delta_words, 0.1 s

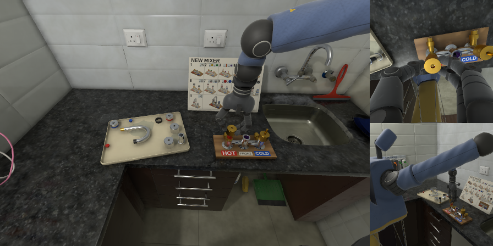R 196 486 469, 1 100 0, 97 -1 -23, 29, tips 0 -26 176, 15 26 178, -15 26 178. Base. Head -6 44. Camera 619, 0 70 72, 100 0 0

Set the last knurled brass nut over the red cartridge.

R down 5 near 1 tipaway 0 close 15t500519493i500486496m500484495 B500500500 E501500
